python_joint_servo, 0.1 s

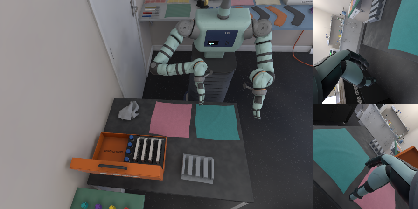R joints 51 45 -49 130 69 -118 108, 439 -108 100, 3 0 -100, 99 11 3, 81, tips 13 -8 104, 18 87 105, 3 88 105. L joints 46 20 -15 107 50 -127 46, 567 192 148, 12 39 -91, -96 29 -1, 31, tips 12 -18 105, 18 -61 105, 4 -61 105. Torso joints 243. Base. Camera 1159 -224 1010, -58 -14 -80, -12 99 -8
right.servo_j([0.886, 0.783, -0.849, 2.273, 1.205, -2.059, 1.887])
right.gripper.move(0.081)
right.move_thumb(0.013, -0.008, 0.104)
right.move_index(0.018, 0.087, 0.105)
right.move_middle(0.003, 0.088, 0.105)
left.servo_j([0.806, 0.353, -0.258, 1.860, 0.873, -2.212, 0.809])
left.gripper.move(0.031)
left.move_thumb(0.012, -0.018, 0.105)
left.move_index(0.018, -0.061, 0.105)
left.move_middle(0.004, -0.061, 0.105)
torso.move(0.243)
base.move(0.000, 0.000, 0.000)

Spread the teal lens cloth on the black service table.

right.servo_j([0.876, 0.778, -0.856, 2.267, 1.182, -2.047, 1.877])
right.gripper.move(0.062)
right.move_thumb(0.013, 0.004, 0.104)
right.move_index(0.018, 0.074, 0.105)
right.move_middle(0.003, 0.075, 0.105)
left.servo_j([0.764, 0.316, -0.250, 1.910, 0.871, -2.244, 0.862])
left.gripper.move(0.036)
left.move_thumb(0.012, -0.015, 0.105)
left.move_index(0.018, -0.063, 0.105)
left.move_middle(0.004, -0.063, 0.105)
base.move(0.000, 0.000, 0.001)
